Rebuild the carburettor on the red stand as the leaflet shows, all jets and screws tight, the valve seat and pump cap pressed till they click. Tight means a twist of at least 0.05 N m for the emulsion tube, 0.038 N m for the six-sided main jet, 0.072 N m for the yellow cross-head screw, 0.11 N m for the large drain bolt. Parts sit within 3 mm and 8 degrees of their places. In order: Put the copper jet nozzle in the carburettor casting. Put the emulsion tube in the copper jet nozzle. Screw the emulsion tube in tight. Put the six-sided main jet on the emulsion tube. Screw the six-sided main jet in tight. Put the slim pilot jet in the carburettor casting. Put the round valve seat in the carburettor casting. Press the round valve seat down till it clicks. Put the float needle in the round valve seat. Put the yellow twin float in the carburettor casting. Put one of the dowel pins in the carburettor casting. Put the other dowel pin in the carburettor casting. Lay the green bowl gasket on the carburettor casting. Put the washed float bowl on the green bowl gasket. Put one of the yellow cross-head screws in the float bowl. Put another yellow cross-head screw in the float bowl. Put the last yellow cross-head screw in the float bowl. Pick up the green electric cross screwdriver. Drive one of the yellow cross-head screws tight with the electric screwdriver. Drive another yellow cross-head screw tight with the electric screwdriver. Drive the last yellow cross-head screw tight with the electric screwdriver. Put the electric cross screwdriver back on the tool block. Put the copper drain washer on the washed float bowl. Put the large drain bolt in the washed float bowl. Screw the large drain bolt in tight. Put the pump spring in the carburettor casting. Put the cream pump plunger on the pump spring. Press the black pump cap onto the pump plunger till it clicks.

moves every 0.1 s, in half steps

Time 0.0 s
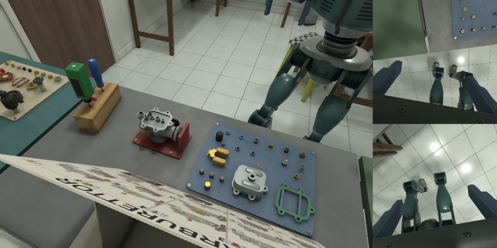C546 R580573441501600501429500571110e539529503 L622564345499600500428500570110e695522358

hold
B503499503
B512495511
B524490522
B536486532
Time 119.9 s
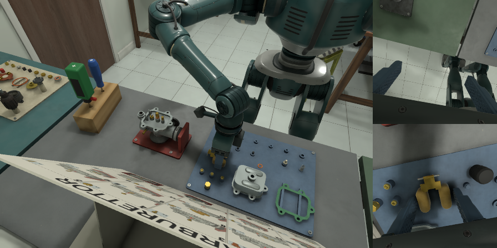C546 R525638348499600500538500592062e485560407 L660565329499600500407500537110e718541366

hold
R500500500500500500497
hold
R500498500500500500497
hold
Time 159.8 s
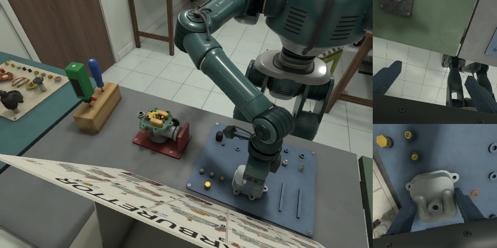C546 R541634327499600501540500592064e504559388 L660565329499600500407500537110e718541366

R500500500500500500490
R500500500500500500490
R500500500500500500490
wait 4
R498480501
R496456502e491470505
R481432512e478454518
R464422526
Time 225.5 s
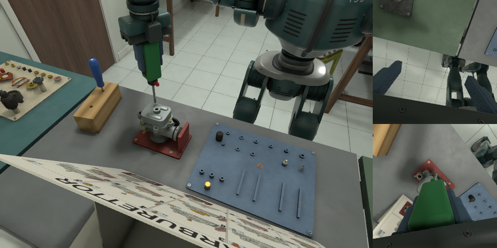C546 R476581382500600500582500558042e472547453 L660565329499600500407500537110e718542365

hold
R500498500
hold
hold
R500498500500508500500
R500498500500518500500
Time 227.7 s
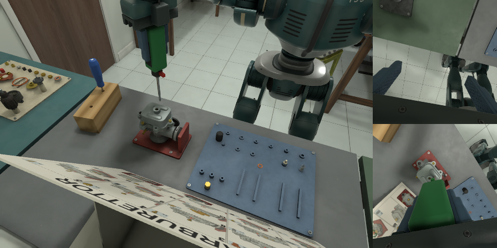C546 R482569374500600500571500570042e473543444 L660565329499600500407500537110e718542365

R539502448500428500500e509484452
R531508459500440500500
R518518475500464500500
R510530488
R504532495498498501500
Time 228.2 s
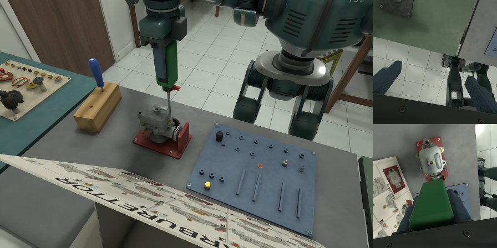C546 R488574366500600500541500591042e475542436 L660565329499600500407500537110e718542365

R502524499
R500512500500500500500
hold
hold
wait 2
R498502501502498499500
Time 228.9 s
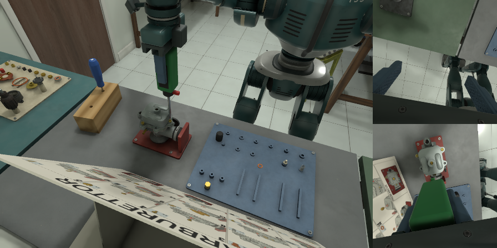C546 R487577366500600500540500591042e474543436 L660565329499600500407500537110e718542365

R498504501
R500504500
R500504500
hold
R500500500
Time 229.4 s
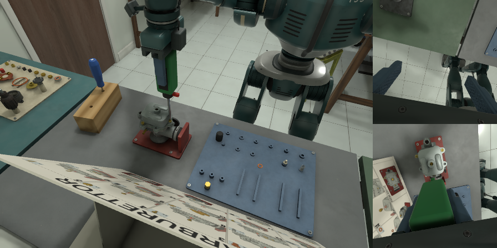C546 R487579366500600501540499592042e474544436 L660565329499600500407500537110e718542365

R500500500
hold
R500500500
hold
R501502502
R500498500
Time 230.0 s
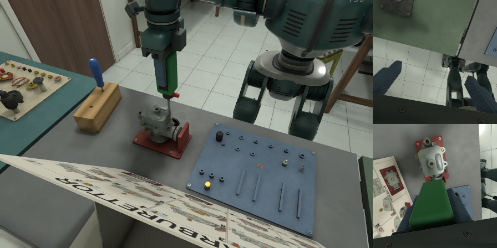C546 R487579366500600500540500592042e474544436 L660565329499600500407499537110e718542365

hold
hold
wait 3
R501498502
R501500502
R501502502
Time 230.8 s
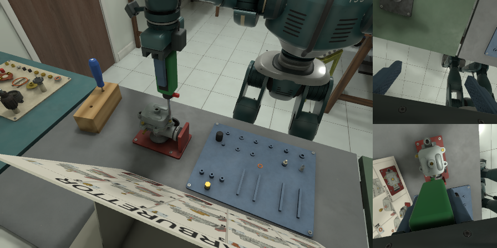C546 R487579366500600501540499592042e474544436 L660565329499600500407500537110e718542365

hold
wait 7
R500504500
R498504501
hold
hold
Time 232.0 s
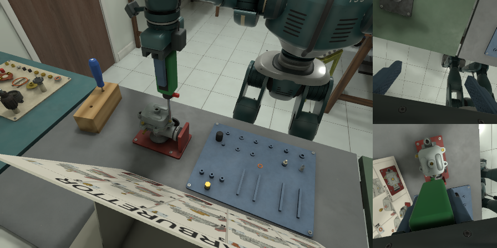C546 R487579366500600500540500592042e474544437 L660565329499600500407499537110e718542365

R499502503
hold
R501504502
hold
R500502500
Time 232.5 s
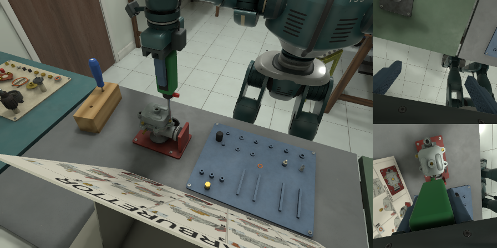C546 R487579366500600500540500592042e474544437 L660565329499600500407499537110e718542365

hold
R499504498
hold
R500504500
hold
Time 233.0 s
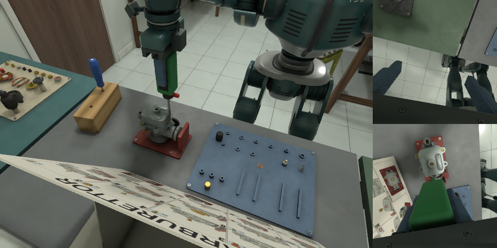C546 R487579366500600501540499592042e474544436 L660565329499600500407499537110e718542365

hold
R500502500
hold
hold
hold
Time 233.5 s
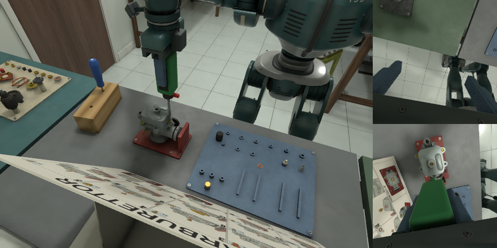C546 R487579366500600501540499592042e474544436 L660565329499600500407499537110e718542365

hold
hold
hold
hold
hold
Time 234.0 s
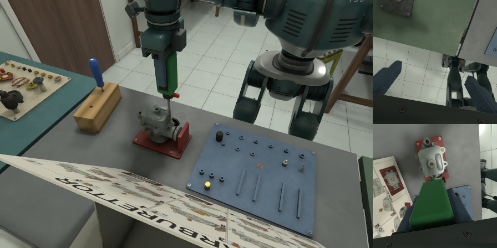C546 R487579366500600501540499592042e474544436 L660565329499600500407499537110e718542365

hold
hold
hold
hold
hold
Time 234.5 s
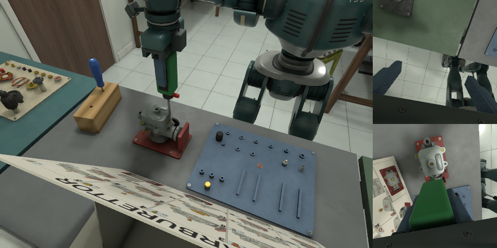C546 R487579366500600501540499592042e474544436 L660565329499600500407499537110e718542365

R499502503
hold
hold
R500504500
hold
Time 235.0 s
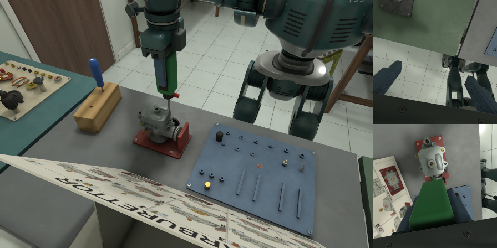C546 R487579366500600500540500592042e474544437 L660565330499600500407499537110e718542365

hold
hold
hold
hold
hold
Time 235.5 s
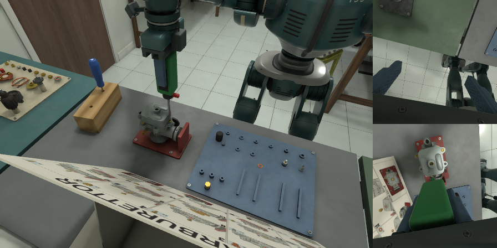C546 R487579366500600500540500592042e474544436 L660565329499600500407499537110e718542365

hold
hold
hold
hold
hold
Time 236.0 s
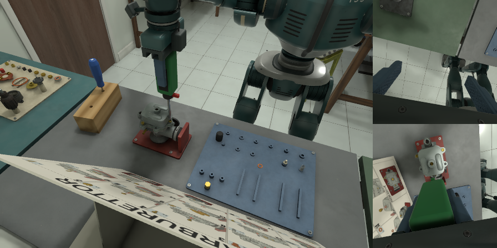C546 R487579366500600500540500592042e474544436 L660565329499600500407499537110e718542365

hold
R500506500
hold
R500508500
hold
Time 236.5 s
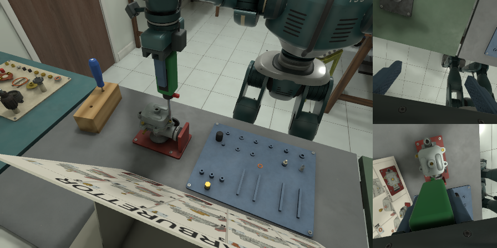C546 R487579366500600500540500592042e474544436 L660565330499600500407499537110e718542365

hold
hold
hold
hold
R500510500
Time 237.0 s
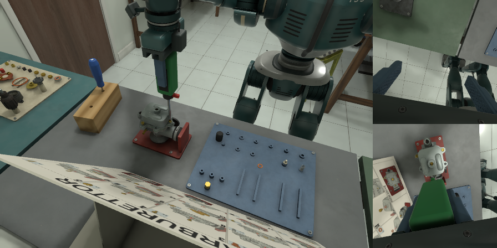C546 R487579366500600500540500592042e474544436 L660565330499600500407499537110e718542365

hold
R498508501
hold
hold
R500508500
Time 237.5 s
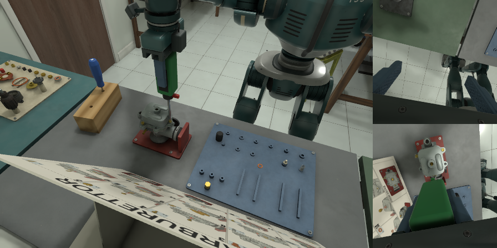C546 R487580366500600500540500592042e474544437 L660565330499600500407499537110e718542365

hold
hold
hold
hold
hold
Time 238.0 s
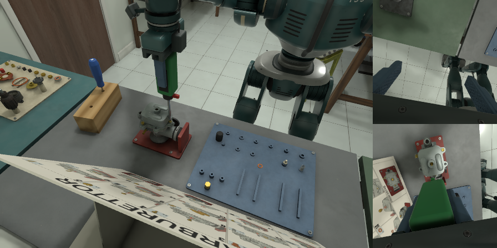C546 R487580366500600500540500592042e474545437 L660565330499600500407499537110e718542365

R500506500502502499500
R500504500
hold
hold
R500502500500502500500
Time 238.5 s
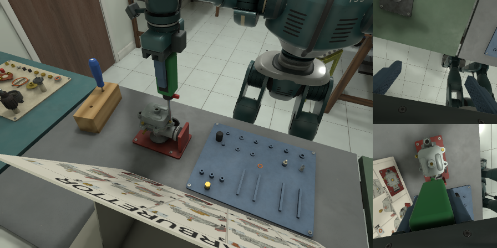C546 R487580366500600500541500591042e474545436 L660565329499600500407499537110e718542365

hold
R500502500502502499500
hold
R500504500500502500500
hold
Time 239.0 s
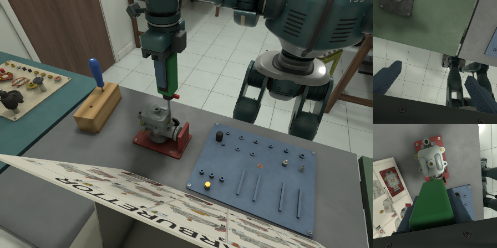C546 R487580366500600500542500591042e474544436 L660565330499600500407499537110e718542365

hold
R498502501502502499500
hold
R500504500
R501504502500502500500
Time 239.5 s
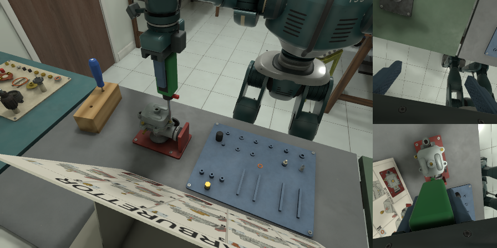C546 R487580366500600500543500590042e474545436 L660565330499600500407499537110e718542365

hold
R500502500
R500502500502502499500
R500504500
hold
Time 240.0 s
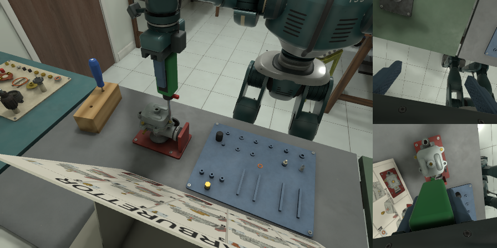C546 R487580366500600500545500590042e474545437 L660565329499600500407499537110e718542365

hold
R500502500502502499500
hold
R500504500
R500504500500502500500
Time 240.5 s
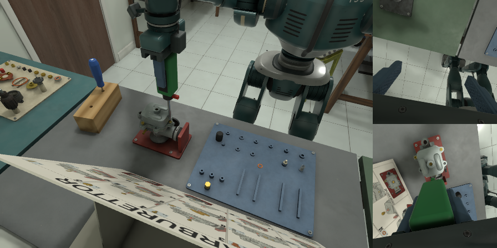C546 R487580366500600500546500589042e474545437 L660565330499600500407499537110e718542365

hold
R500502500
R500502500502502499500
hold
R500504500
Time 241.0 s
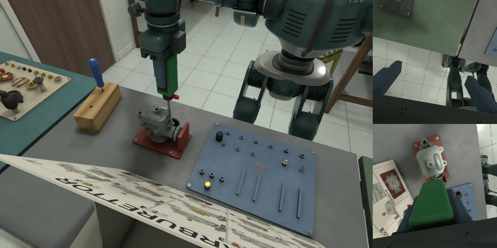C546 R487580366500600501547499588042e474545437 L660565329499600500407499537110e718542365

hold
R500504500500502500500
hold
hold
R500502500502502499500
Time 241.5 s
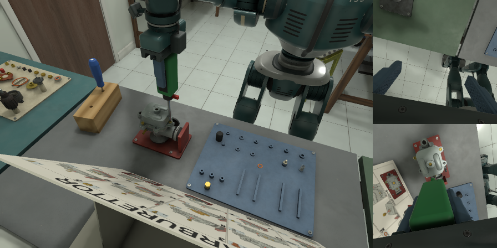C546 R487580366500600500548500588042e474545437 L660565330499600500407499537110e718542365

hold
hold
R501504502500502500500
hold
R498502501
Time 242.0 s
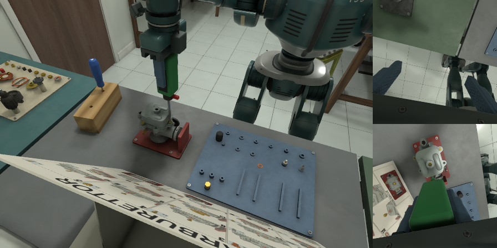C546 R487580366500600500549500587042e474545437 L660565330499600500407499537110e718542365

R498502501502502499500
R500504500
hold
R500502500502502499500
hold
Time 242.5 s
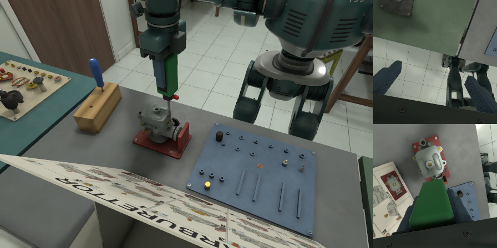C546 R487580366500600500551499586042e474545437 L660565329499600500407499537110e718542365

R500504500
hold
R500504500500502500500
hold
R500502500
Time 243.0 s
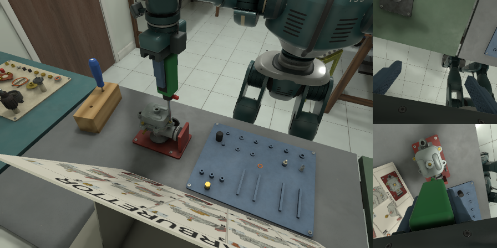C546 R487580366500600500551500586042e474545437 L660565330499600500407499537110e718542365

hold
R500502500502502499500
hold
R500498500500500500500
hold
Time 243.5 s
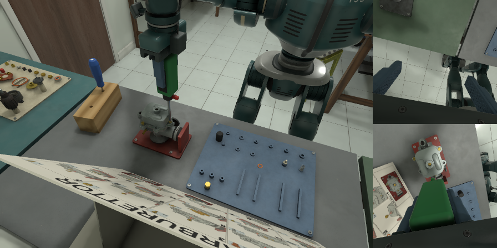C546 R487580366500600500552500586042e474545437 L660565329499600500407499537110e718542365

hold
hold
hold
R500498500500508500500
R500500500500514500500
R500500500500516500500
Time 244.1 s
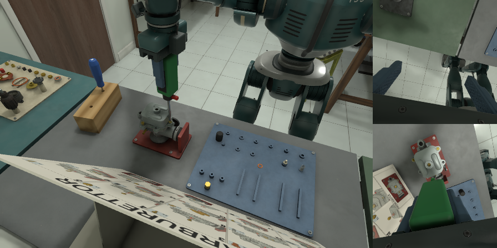C546 R487580366500600500557500582042e474545437 L660565329499600500407500537110e718542365

R500500500500516500500
R500500500500510500500
R500500500500504500500
hold
hold
R500500500500494500500
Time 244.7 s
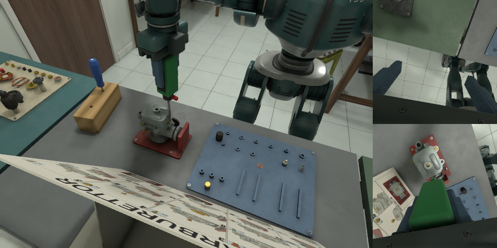C546 R487580366500600500562499579042e474545437 L660565329499600500407500537110e718542365

R500500500500488500500
R500498500
hold
R500494500
R500488500
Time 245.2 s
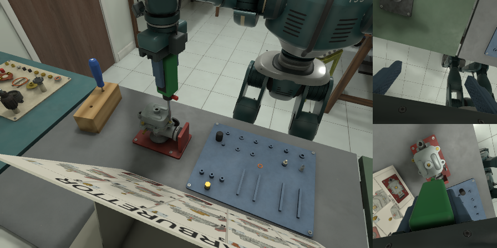C546 R487580366500600501558499582042e474545437 L660565329499600500407500537110e718542365

R500474500500502500500
R497460499500504500500
R484450499500500500500
R465450498500494500500e506476495
R441468495500482500500e506474499
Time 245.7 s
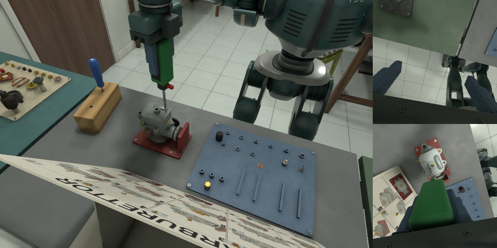C546 R483570365501600501557499582042e475541435 L660565329499600500407500537110e718542365

R427488493501474502500e505482497
R434502494499474503500
R450508494498478501500
R471522497500488500500
R487532497
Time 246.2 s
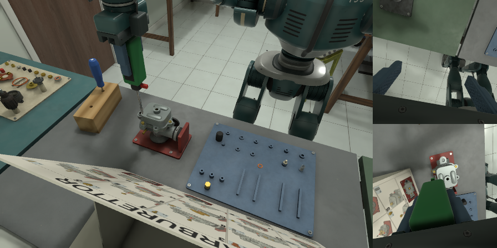C546 R468571364501600501540499592042e476540434 L660565329499600500407500537110e718542365

R496530500
R498520501
R500508500
hold
hold
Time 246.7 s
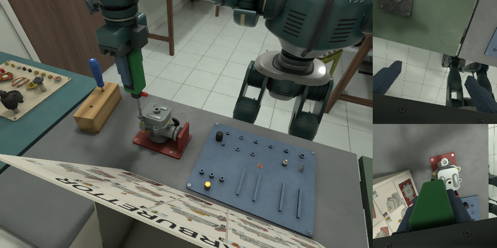C546 R467576364500600501540499592042e475542435 L660565329499600500407500537110e718542365

R503502501
R503506501
R501506502
R500504500
hold
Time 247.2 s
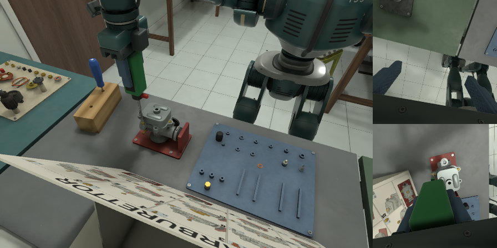C546 R468578364500600501540499592042e475543435 L660565329499600500407500537110e718542365

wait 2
R501500502
R501502502
R500504500
R500506500
R502506499
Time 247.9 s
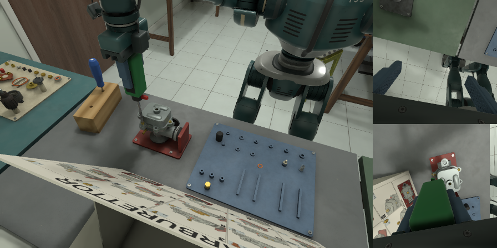C546 R468579364500600501540499592042e474543436 L660565329499600500407500537110e718542365

R502506499
hold
hold
hold
hold
